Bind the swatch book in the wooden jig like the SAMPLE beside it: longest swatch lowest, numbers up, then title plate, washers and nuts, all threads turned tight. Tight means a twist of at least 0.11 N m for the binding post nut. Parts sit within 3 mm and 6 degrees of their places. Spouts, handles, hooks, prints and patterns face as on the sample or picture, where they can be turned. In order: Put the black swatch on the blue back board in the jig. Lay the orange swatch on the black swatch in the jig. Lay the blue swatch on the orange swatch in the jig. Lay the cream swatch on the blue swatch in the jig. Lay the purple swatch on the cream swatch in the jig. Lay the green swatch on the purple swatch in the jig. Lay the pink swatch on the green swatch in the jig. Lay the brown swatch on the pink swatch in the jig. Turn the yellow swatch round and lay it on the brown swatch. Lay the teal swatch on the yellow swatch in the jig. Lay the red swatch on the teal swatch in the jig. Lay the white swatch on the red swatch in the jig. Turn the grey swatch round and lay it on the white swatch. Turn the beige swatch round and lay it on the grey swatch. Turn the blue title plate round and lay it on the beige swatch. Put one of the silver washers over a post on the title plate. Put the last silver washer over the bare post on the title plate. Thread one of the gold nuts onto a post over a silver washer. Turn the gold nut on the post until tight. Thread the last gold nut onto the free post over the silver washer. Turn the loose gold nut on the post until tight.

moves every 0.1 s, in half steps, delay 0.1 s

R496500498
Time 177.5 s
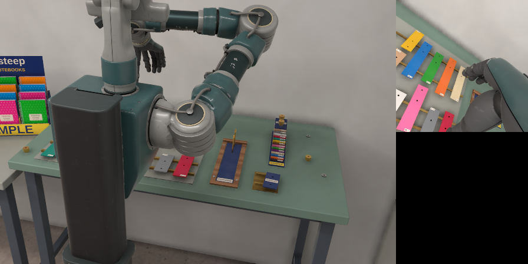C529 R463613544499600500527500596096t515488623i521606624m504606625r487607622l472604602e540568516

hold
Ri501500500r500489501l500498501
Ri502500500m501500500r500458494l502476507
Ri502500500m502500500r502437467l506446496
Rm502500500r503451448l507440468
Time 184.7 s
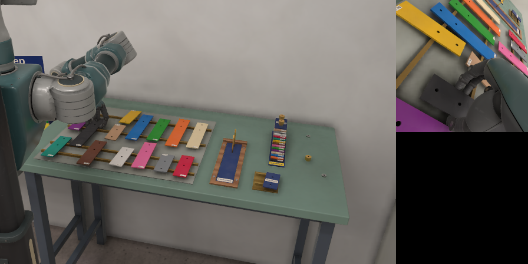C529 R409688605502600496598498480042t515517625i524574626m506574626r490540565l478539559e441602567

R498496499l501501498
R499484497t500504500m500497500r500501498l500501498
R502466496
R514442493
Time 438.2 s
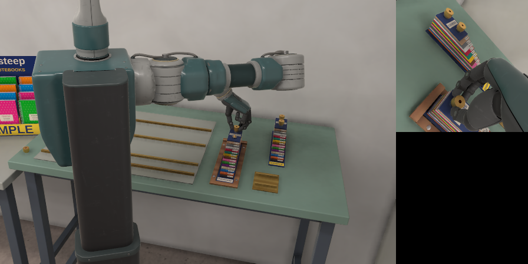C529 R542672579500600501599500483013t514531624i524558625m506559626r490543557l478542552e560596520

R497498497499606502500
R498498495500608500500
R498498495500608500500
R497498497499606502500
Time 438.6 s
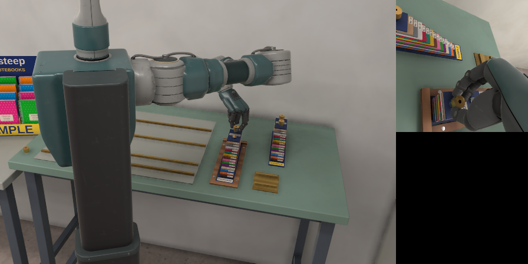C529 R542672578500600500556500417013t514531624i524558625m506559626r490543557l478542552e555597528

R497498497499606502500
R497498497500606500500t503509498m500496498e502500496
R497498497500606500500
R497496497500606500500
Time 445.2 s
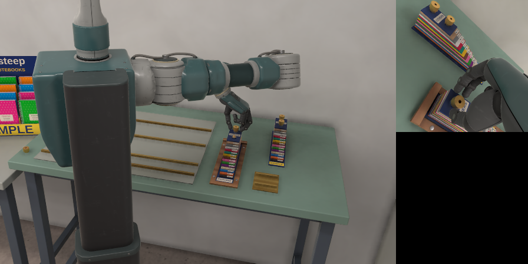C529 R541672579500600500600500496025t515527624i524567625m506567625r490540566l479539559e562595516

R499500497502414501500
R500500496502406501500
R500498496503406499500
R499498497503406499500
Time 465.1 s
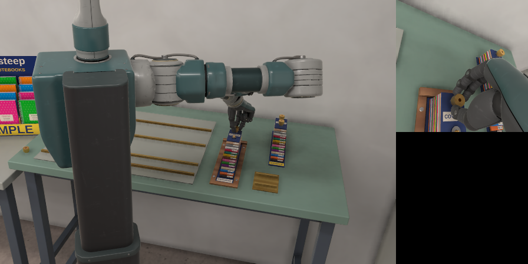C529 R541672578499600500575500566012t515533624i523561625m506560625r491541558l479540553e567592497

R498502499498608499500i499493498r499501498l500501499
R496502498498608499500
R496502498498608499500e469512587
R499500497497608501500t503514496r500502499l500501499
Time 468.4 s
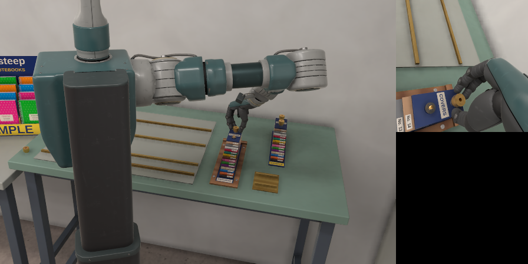C529 R542673577500600500437500577021t512529624i523565625m506565625r490542557l478542552e568585489

R498494499500428500500r500499506l501498505
R498496499501406498500l500500503
R497496501500396500500t501499500m501500500r500500504l500500503
R496496500500392500500r500500502
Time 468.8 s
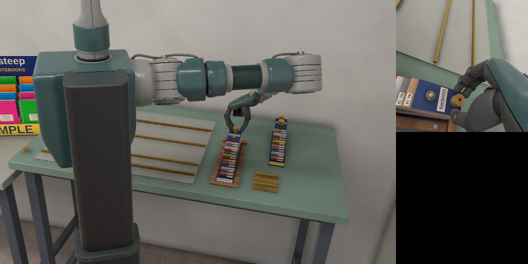C529 R542672578500600500402500520024t514527624i524566625m506567625r490541563l478540557e566591501

R496496498500392500500r500500502l501500502
R496498498501392498500e471526588
R499500497501394498500r500499501
R498498499501394498500r500499501l500499501
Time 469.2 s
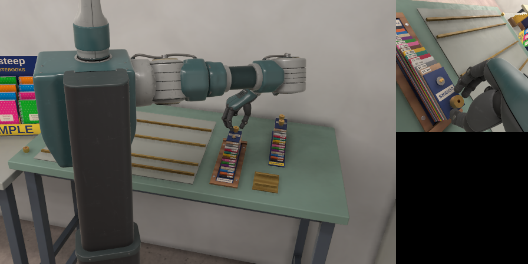C529 R541672578499600501413500452025t515527624i524567625m507566625r490541565l479540559e560597518

R497500497499392497500
R499498497499392497500
R499500497499394497500
R499500497502394496500
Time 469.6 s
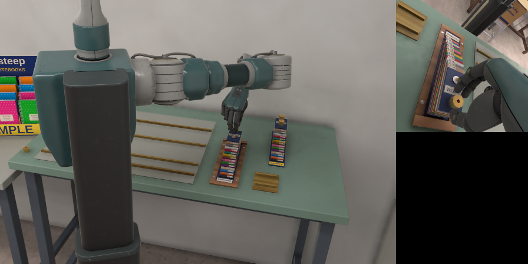C529 R541672578499600500474500403025t515527624i524567625m507566625r490540566l478539560e555599528

R497500497502392496500
R497498497501392498500
R497500497501394498500
R499500497501394498500
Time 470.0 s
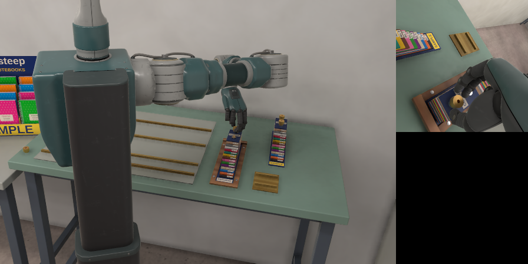C529 R541671578500600500552500415025t515527624i524567625m507566625r490540566l478539560e556599527

R499498497500394500500
R499498497500394500500
R497500497501394498500
R497500497501394498500
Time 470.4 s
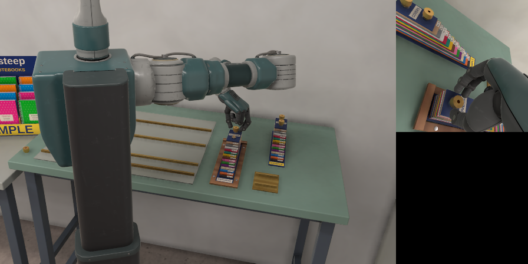C529 R541672578500600500598500478025t515527624i524567625m507566625r490540566l478539560e561596517

R499498497500394500500
R502498496500394500500
R500500496502394501500e524478404
R499500497502394501500
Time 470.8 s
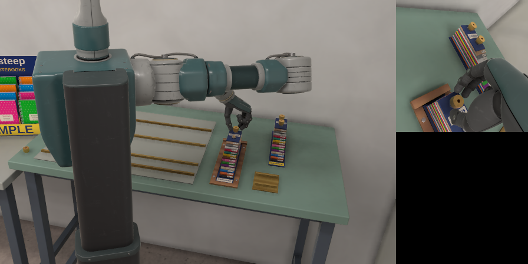C529 R541672578500600499583500555025t515527624i524567625m507566625r490540566l478539560e567592499

R501500498502398501500e510482415
R501500498502402501500
R501500498502412501500
R503502499502428501500
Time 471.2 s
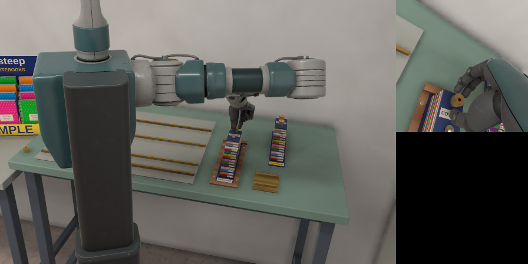C529 R540672577500600499522501597025t515527624i524567625m507566625r490540566l478539560e568587485

R501500503502454501500
R501498503
hold
hold
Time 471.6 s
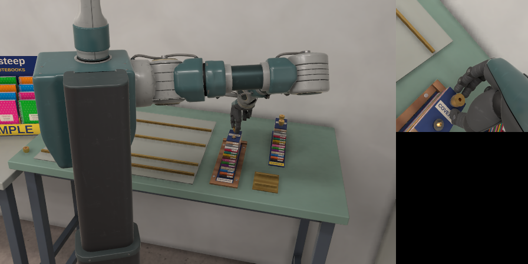C529 R541672577500600500495500600025t515527624i524567625m507566625r490540566l478539560e568585484

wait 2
Rt500501500i500499500m500497500
Rt500507500i500493500m500495500
Rt500510500i500491500
Rt500505501i500496500m500495500
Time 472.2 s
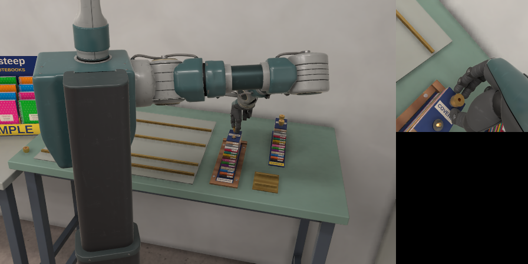C529 R541672578500600500495500600018t515530624i524563625m507563625r490540566l478539560e568585484

Rt500497501i499502500m500495500
Rt501504498i499496499m499498499r500500499l501500499
Rt502512496i499492498m499496498r500500497l501500497
Rt501509497i499494498
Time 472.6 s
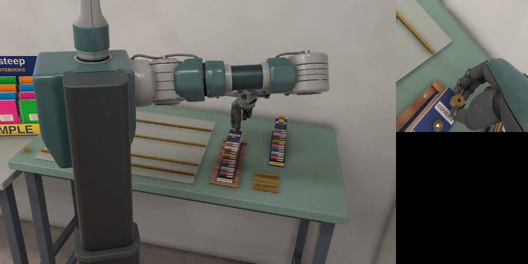C529 R541672578500600500495500600014t515532624i524562626m506561625r490540565l479539559e568585484

R497498497500504500500t501509497i499494498m500496498r500500497l501500497
R497500497500524500500t501509497r500500497l501500497
R497502497500548500500i499493498r500500497
R496502498500572500500t502510498m500495498r500500497l500500498
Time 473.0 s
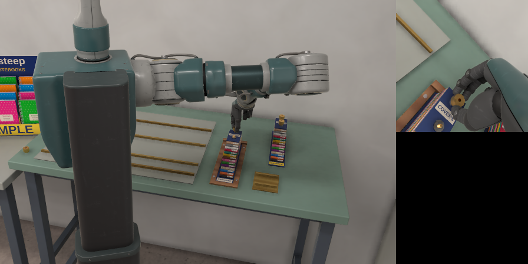C529 R541672578500600500507500600013t514533623i524562625m506561625r490540561l479539555e568586485

R496502498500590500500i498492498r500500497l500500498
R496500498500600500500t505512497m500495498l500501498
R496500500500606500500t507513496i498491497m500494498r500501498
R496500500498608499500l500501499
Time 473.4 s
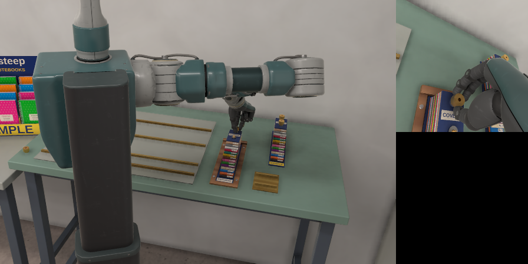C529 R541673578499600500568500573011t511534624i524561626m506560625r491540558l479540553e567592498

R497500501498608499500t508514496l500501499
R498500499498608499500r499501499e473520593
R496500498498608499500
R498500499497608501500t509514495r499501499l500501499
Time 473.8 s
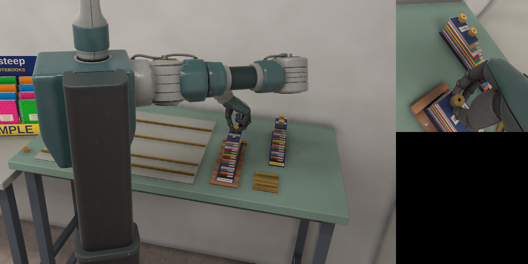C529 R541673578500600501600500502011t511533624i525560625m507559625r490541557l479541552e561596516

R498500499497608501500e469510563
R499500497499608502500
R499500497499608502500t510515495i497491497r500502499
R499500497499608502500
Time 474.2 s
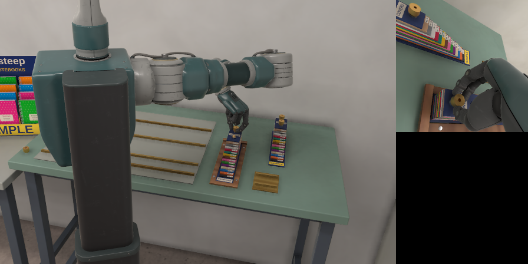C529 R541673578500600501571501429012t513533623i524560625m507560625r490542556l478542551e556598527

R497500497499608502500t508514496i498493498m499495498
R497500497499608502500t507515495i498492497m499494497
R499500497500608500500
R502500496500608500500t507515495i498489496m500498499
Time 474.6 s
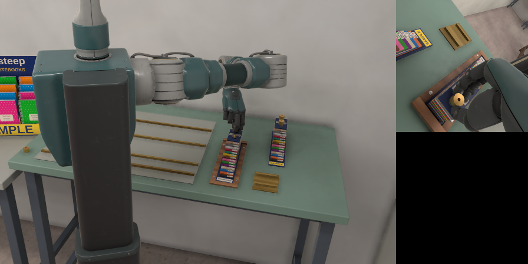C529 R541673578500600500498500400012t515533624i524561625m506558624r490543556l478542551e555600528

R502498496499608502500i498491497
R500498496501606503500
R500498496502606501500
R501498494500608500500i498490497m500498499
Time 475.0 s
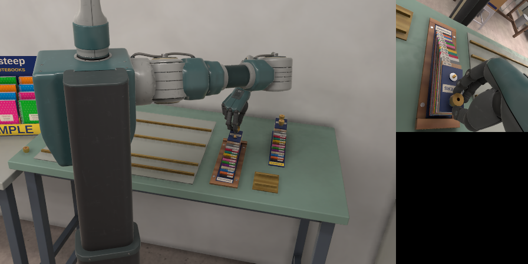C529 R541673579500600500427500432010t513533623i523561625m506556623r490543556l478542551e560599520

R499498491500608500500
R500500489500608500500
R498500488500608500500t511514496e527468418
R498502488500608500500t513513496e521470415
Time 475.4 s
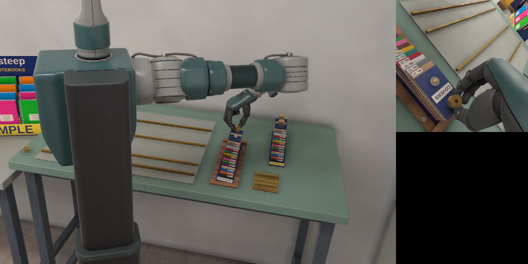C529 R542673579501600500400501506005t509536622i523558625m506554622r490543556l478542551e566592503

R497502486499606502500t507512497i500493498m500498500e514470421
R494502484501590503500
R495504487502570501500i499492497
R494504489500542500500t509503500i499494498m500500499r500499502l500500501
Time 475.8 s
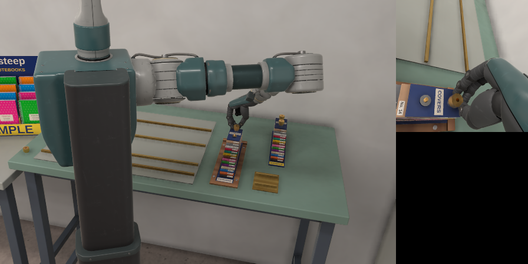C529 R542672579499600500429499570000t506543620i524559625m506555623r490543556l478542551e568585490

Rt507493503i499501500m500506501r500497503l501497503
Rt506485504i500507500m500510502r500498508l501498507
R496502489t506483504i500507500m500510502r500499505l500499504
Rt508487502i500505499r500500503l500500503
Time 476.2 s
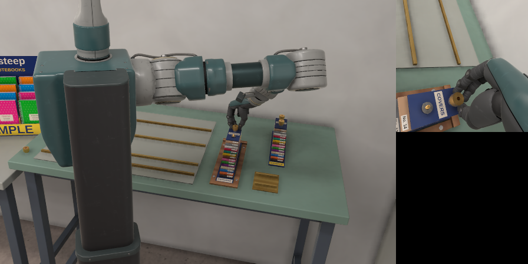C529 R542673578499600499439500579015t510533623i524565626m506563625r490540561l479539556e568584489

R496498498501500498500t505494501i500502500r500500502l500500502
Rt502499500
R498500499501498498500r500500502l500500502
R498496499501480498500i500499500r500500502l501500501
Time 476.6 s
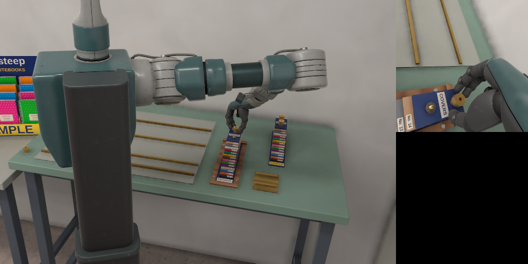C529 R541673578500600500438500579026t516526624i524567625m506567625r490540564l478539558e568584489

R496494498500456500500l501500501
R498494499500428500500
R498496499500406500500
R497496501502394501500
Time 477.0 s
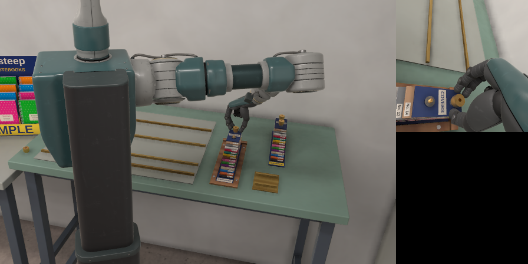C529 R542672578500600500412500548025t515526624i524567625m506567625r490540566l479539559e567589497

R498496499502392501500
R498496499501392498500
R497498497499394497500
R497500497499394497500e467520582
